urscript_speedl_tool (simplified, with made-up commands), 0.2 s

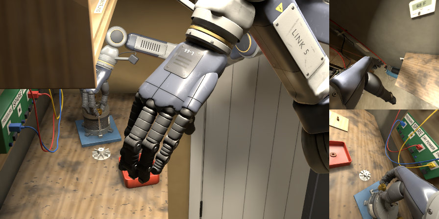R -213 702 1270, 1 100 1, -65 2 -76, 16, tips 14 30 124, 24 61 126, 7 62 126, -10 40 65, -21 39 59. L -6 325 497, -7 100 6, 66 1 75, 96, tips 15 12 123, 21 -106 124, 4 -106 125, -13 -107 122, -28 -104 102. Base. Camera 1678, 0 48 88, 100 0 0

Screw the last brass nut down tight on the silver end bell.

right: speedl(in_tool([0.000, 0.003, 0.002, -0.02, 0.00, 2.06]), a=5)
right: rq_move(251)
right: set_thumb([0.003, 0.005, -0.001])
right: set_index([-0.006, -0.009, -0.008])
right: set_middle([0.000, -0.012, -0.005])
right: set_ring([0.000, 0.003, -0.005])
right: set_little([0.000, 0.005, -0.005])
left: speedl(in_tool([0.000, 0.002, -0.001, 0.00, 0.00, 0.00]), a=5)
left: rq_move(0)
left: set_thumb([0.000, 0.000, 0.000])
left: set_index([0.000, 0.000, 0.000])
left: set_middle([0.000, 0.000, 0.000])
left: set_ring([0.000, 0.000, 0.000])
left: set_little([0.000, 0.000, 0.000])
set_base([0.000, 0.000, 0.00])
